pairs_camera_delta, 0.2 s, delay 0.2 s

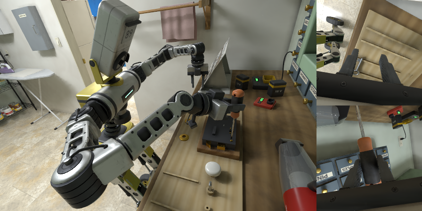R 253 -4 529, 93 0 37, -34 -45 83, 32. L 233 -119 955, 14 84 52, 97 0 -26, 45. Base. Camera 539, -14 -84 -52

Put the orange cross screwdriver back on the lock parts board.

R: position x=-1 y=+1 z=-6 rotation rx=-1.3 ry=-2.5 rz=+1.5 grip=-32 | L: position x=+0 y=+0 z=+0 | base forward=+0 left=+0 turn_left=+0.0
